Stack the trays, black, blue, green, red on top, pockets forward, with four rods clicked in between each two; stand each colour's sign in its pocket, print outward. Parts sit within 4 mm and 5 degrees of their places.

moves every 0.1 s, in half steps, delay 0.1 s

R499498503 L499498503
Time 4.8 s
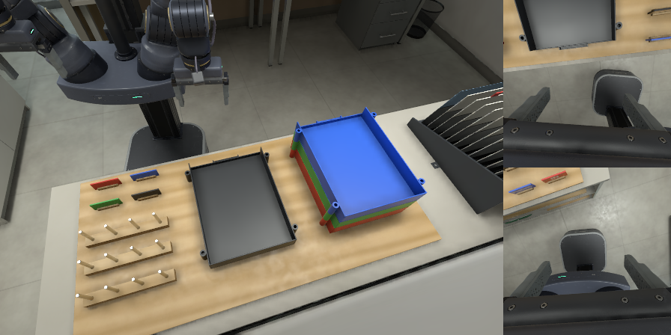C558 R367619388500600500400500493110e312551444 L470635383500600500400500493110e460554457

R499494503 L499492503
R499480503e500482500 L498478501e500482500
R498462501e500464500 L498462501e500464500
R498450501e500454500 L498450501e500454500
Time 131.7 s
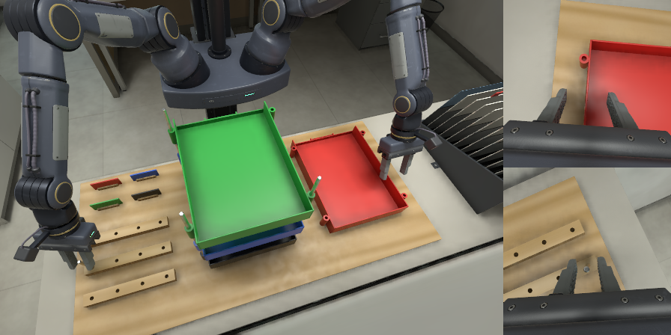C558 R400673282498591458400500505030e407573370 L611673346511591459404500473060e583566424

R502498503
hold
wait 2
R498498501499500498470
hold
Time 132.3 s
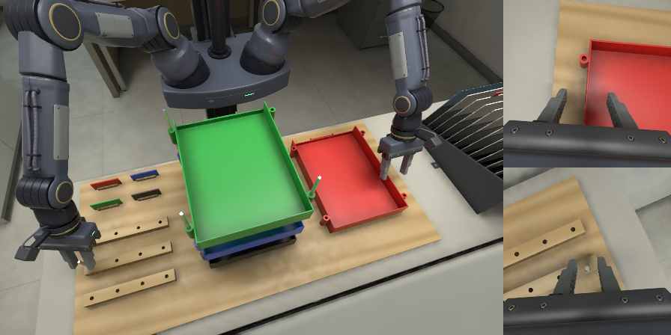C558 R401673282498591458400500505030e407573370 L611673346511591459404500473060e583566424

hold
hold
hold
hold
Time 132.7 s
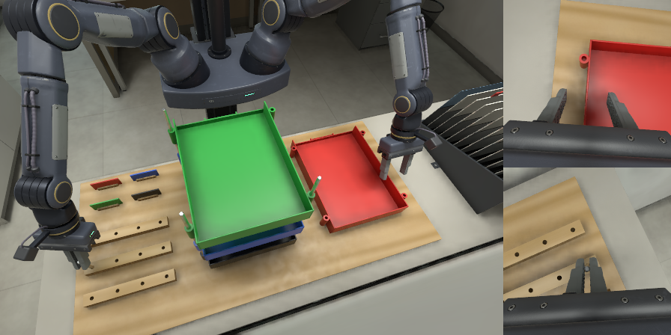C558 R400673282498591458400501505007e406573370 L611673346511591459404500473060e583566424

R499486503
R499462503
R502432503
R506408506500496500500
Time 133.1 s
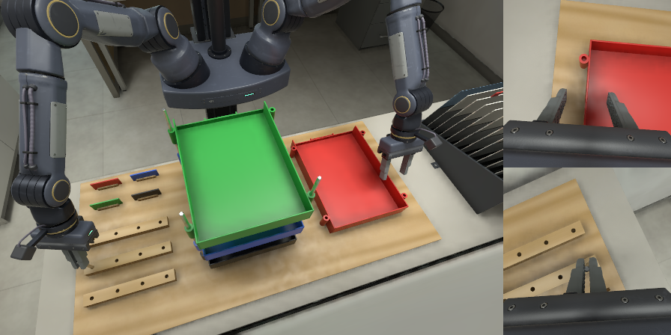C558 R400668282498591458400501505006e407569373 L611673346511591459404500473060e583566424

R512394511500492500500
R520388516500490500500
R532390524500490500500
R544398531500488500500
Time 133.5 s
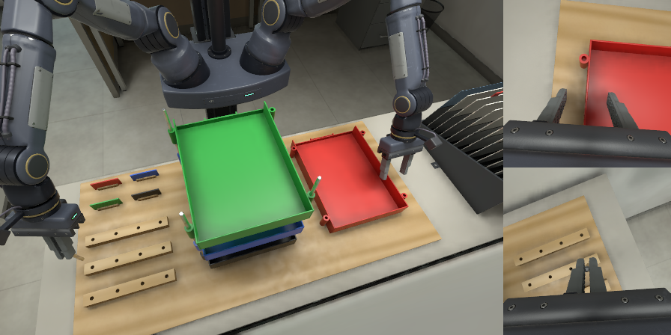C558 R403649284500591458400500501006e407560380 L611673346511591459404500473060e583566424

R554402539500488500500
R560414545500486500500
R568422549500484500500
R575428556500484500500
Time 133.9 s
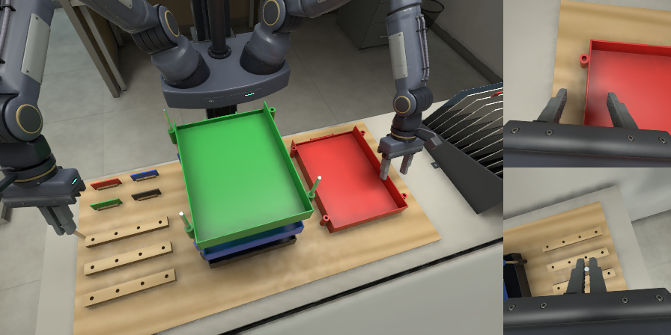C558 R413629292504590458400500492006e409550391 L611673347511591459404500473060e583566424

R580436560500484500500
R584444563502482499500
R586452563502482499500
R586460563500482500500
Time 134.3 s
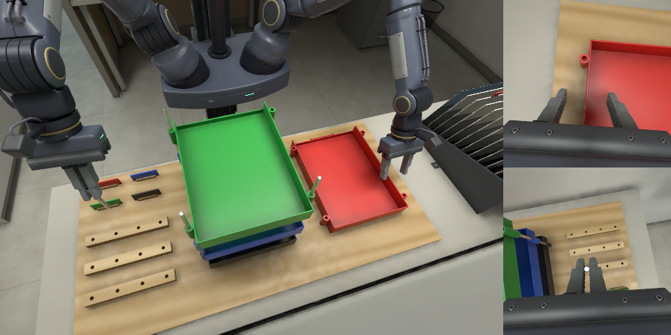C558 R432614305509590458402500478006e411541406 L611673347511591459404500473060e583566424

R591466567500482500500
R591470567500480500500
R592474569502480499500
R592478569502482499500
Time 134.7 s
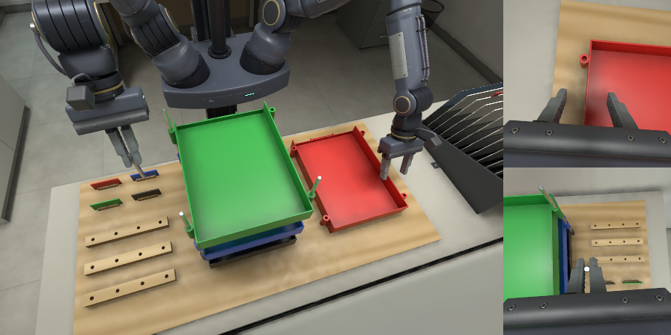C558 R449608317514590460406500467006e411538412 L611673347511591459404500473060e583566424

R595482569500482500500
R591486567500482500500
R592490569500482500500
R593492570502484499500
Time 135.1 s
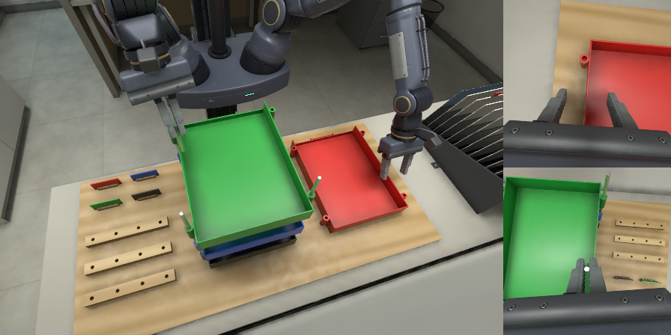C558 R471604334520591462412500453006e412536417 L611673347511591459404500473060e583566424

R592496569502484499500
R591498567500484500500
R593500570500486500500
R592504569500488500500
